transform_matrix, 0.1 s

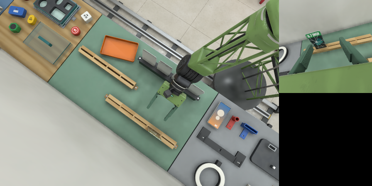R 888 198 994, 56 65 -51, 76 -65 0, 83. Base. Camera 970 200 1722, -1 -13 -99, -100 9 0
matrix: 0.333 0.758 0.561 0.888 0.384 -0.652 0.653 0.198 0.861 -0.002 -0.508 0.994; gripper: 0.083
base: 0.000 0.000 0.000

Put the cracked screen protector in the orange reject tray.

matrix: 0.331 0.758 0.562 0.887 0.382 -0.652 0.655 0.244 0.863 -0.003 -0.505 0.965
